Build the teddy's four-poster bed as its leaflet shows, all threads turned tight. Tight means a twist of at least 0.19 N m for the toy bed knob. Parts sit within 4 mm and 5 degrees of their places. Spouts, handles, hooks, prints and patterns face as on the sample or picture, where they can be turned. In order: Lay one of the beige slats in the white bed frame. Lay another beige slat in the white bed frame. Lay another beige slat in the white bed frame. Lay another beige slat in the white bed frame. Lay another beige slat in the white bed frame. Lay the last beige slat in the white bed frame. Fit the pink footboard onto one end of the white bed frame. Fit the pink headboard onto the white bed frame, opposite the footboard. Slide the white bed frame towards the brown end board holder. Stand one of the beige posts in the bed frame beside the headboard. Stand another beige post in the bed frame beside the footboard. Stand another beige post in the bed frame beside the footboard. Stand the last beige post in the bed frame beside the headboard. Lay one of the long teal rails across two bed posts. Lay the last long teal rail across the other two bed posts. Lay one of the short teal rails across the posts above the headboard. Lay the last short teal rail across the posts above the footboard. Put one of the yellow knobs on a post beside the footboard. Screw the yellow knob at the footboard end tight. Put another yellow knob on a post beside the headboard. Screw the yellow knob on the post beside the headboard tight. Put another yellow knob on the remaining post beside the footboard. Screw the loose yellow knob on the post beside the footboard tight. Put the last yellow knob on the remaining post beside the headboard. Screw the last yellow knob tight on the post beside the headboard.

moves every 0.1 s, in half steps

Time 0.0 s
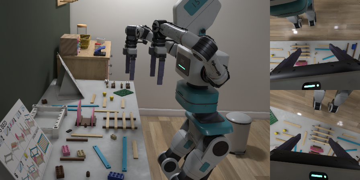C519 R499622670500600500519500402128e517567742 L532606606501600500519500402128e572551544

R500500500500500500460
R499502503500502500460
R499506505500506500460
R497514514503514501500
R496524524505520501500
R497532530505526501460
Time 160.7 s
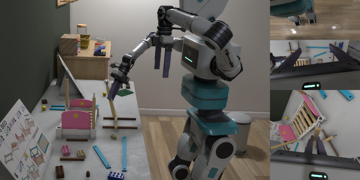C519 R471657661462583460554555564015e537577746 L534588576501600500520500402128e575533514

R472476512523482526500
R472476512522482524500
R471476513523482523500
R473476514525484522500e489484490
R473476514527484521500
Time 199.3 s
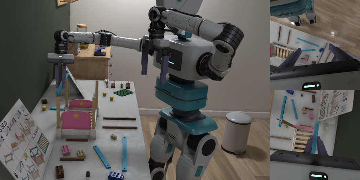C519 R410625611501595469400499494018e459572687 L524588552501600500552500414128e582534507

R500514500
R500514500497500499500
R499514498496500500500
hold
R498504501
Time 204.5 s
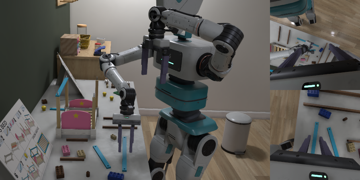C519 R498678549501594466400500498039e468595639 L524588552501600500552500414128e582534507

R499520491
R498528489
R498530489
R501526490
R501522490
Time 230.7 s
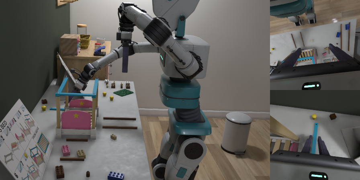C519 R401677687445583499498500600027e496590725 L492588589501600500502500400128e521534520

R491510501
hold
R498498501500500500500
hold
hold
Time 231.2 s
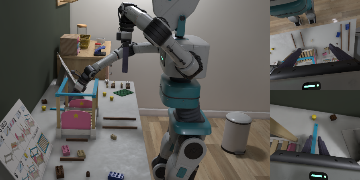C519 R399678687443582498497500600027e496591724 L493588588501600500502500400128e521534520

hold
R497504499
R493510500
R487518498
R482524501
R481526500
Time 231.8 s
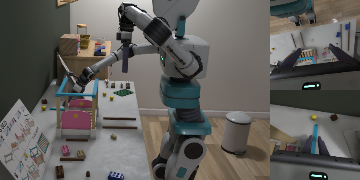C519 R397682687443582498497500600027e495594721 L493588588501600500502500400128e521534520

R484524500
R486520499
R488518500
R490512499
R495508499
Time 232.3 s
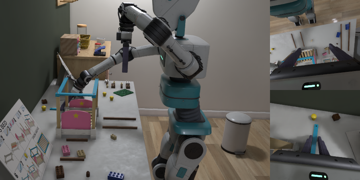C519 R393687687443582498497500600027e494598715 L492588588501600500502500400128e521534520

hold
hold
R498500501500500500473
hold
R500500500
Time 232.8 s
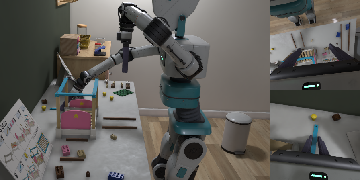C519 R393687687443582498497500600027e494599714 L493588588501600500502500400128e521534520

hold
hold
hold
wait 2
R500494500
R500484500
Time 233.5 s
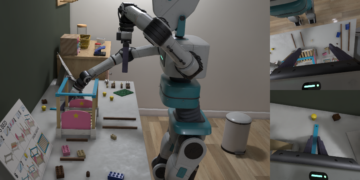C519 R393687687443582498497500600018e494598714 L492588588501600500502500400128e521534520

R503470501
R504458500
R513442499
R527432498
R540422497499498498500
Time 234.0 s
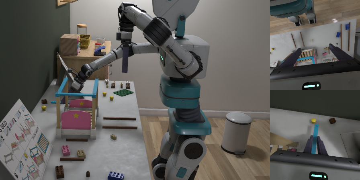C519 R395676687443582498497500600018e495590722 L492588588501600500502500400128e521534520

R551416495e522442555
R558414495500498496500
R561414496
R561414496
R560414494500498496500
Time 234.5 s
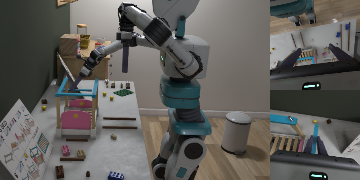C519 R411650686444583497496500600018e503576737 L492588588501600500502500400128e521534520

R558412495
R560412494
R560414494500498496500e528460523
R559416497e529458520
R556422496
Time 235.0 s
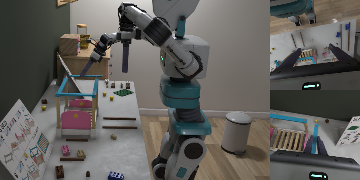C519 R427627685445584496494500600018e512566745 L493588588501600500502500400128e521534520

R552432494501500497500
R540456497
R527480498500498496500
R513498499
R504508500
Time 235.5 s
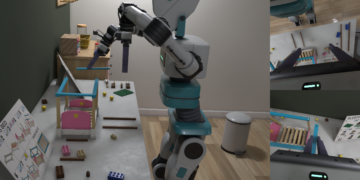C519 R436616684447585496493500600018e516562748 L493588588501600500502500400128e521534520

R502508499
hold
hold
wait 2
R490502492
R480504479
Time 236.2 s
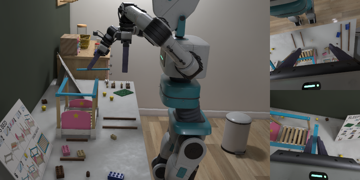C519 R436618684447585496493501600018e515562747 L493588588501600500502500400128e521534520

R469506468503500501500
R460506461
R457506456
R457506456
R463506462501500502500e467492457
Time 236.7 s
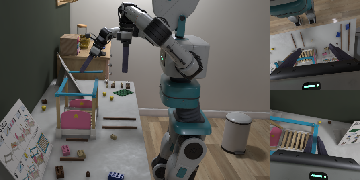C519 R426619673448585497493499600018e504562736 L492588588501600500502500400128e521534520

R471506471
R483508484
R494510494500500500500
R500508500
R500508500
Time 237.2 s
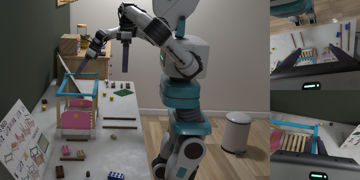C519 R421621669447585498493499600018e501562731 L493588588501600500502500400128e521534520

R501508502
R501508502
R501506502
R500508500
R500508500
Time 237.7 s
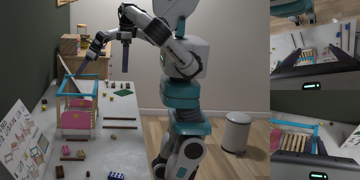C519 R422624669447585498493499600018e501562732 L493588588501600500502500400128e521534520

R500508500
R500506500499500503500
R502506499500500507500
R502506499500500507500
R500506500499500505500
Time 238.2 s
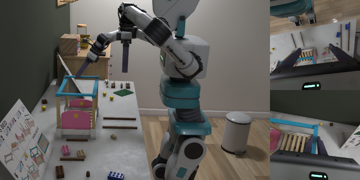C519 R422626669444583498493498600018e501564733 L493588588501600500502500400128e521534520

R498506501
hold
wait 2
R499500498500500500517
hold
R500500500
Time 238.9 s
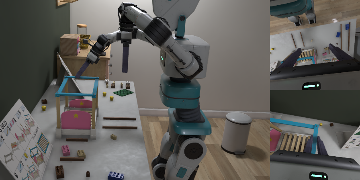C519 R421626669443582497493499600020e501564733 L493588588501600500502500400128e521534520

hold
hold
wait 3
R504494500
R510486501
R519476505502500499500
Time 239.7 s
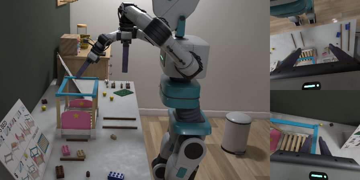C519 R422625669443582497493499600035e502564734 L492588588501600500502500400128e521534520

R528470511503496498512
R533470524507490496500
R539478542510484494500
R543488556513476490500
R543496567516472488500
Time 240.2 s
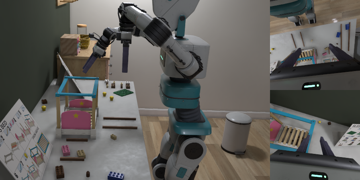C519 R432619678447585497481492598047e510561742 L493588588501600500502500400128e521534520

R542500573518470487500
R541504571518470487500e550498540
R541512568517470485500
R539522565517468485500
R535536561515468486500
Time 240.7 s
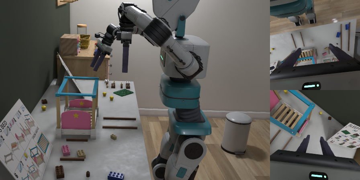C519 R443621697459591497453481586047e523563753 L493588588501600500502500400128e521534520

R531550556515468486500
R531558551515468486500
R530564550513468487500
R529564548511466487500
R529564548509466488500
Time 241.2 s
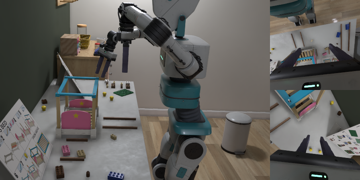C519 R451635710470595498429479567047e531569758 L493588588501600500502500400128e521534520

R529564548507466489500
R529564548506466487500
R529564548506466487500
R529564548506464487500
R529564548506464487500
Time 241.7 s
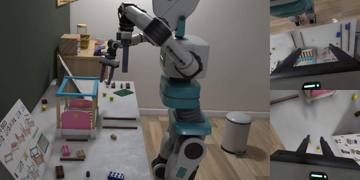C519 R459654724484599496408486536047e536574761 L492588588501600500502500400128e521534520

R529562548506466487500e505508501
R529562548507466489500e502504499
R529562548507466489500
R527556544505468490500
R523548538504472491500
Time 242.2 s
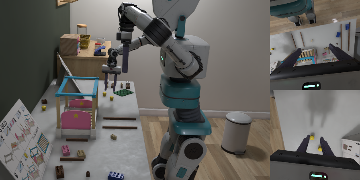C519 R467671737496600498400496505047e536577761 L492588588501600500502500400128e521534520

R517534527505480492500
R509520515504488495500
R504508507
hold
hold
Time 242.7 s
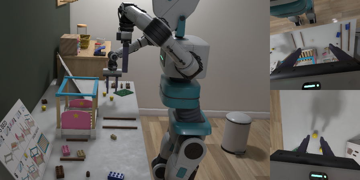C519 R470676741500600500400500494047e535578761 L493588588501600500502500400128e521534520

hold
hold
R500504500
R500512500
R500522500
R500528500
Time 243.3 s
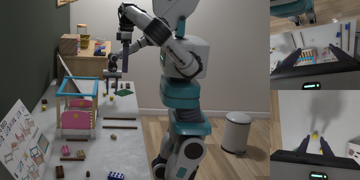C519 R470679741500600500400500495047e535579760 L493588588501600500502500400128e521534520

R502530499
R502528499
R500524500
R500520500
R500514500
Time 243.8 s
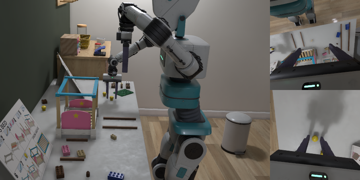C519 R470686741500600500400500495047e532581759 L492588588501600500502500400128e521534520

R500510500
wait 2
R500500500500500500460
R500500500500500500460
R500500500500500500460
hold
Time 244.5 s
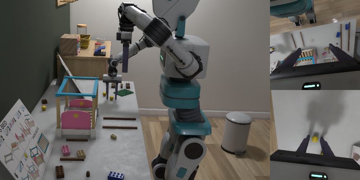C519 R470687741500600500400500495037e532581759 L493588588501600500502500400128e521534520

hold
R500500500500500500473
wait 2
R500492500
R500484500
R499470498
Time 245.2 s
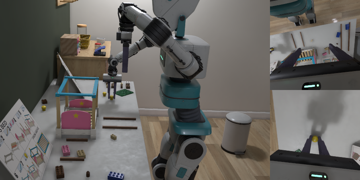C519 R470685741500600500400500495026e533581759 L492588588501600500502500400128e521534520

R497456495499496498500
R494442487499490498500
R493434476500482500500
R490430464500474500500
R486428454500466500500e489478493
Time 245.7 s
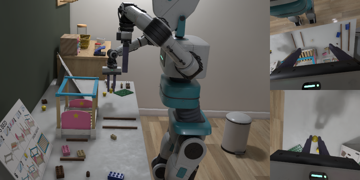C519 R468670736500600500402500482026e535577760 L493588588501600500502500400128e521534520

R483428449500462500500e480472491
R482428448499462498500e480476491
R484428447499462498500
R484428447500462500500
R483426449500462500500
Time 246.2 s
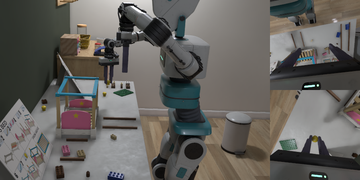C519 R464650722499600500414500448026e529571758 L492588588501600500502500400128e521534520

R483426449499462498500
R483428449500462500500
R482428448500462500500
R482426448500462500500
R482428448500464500500e468462470
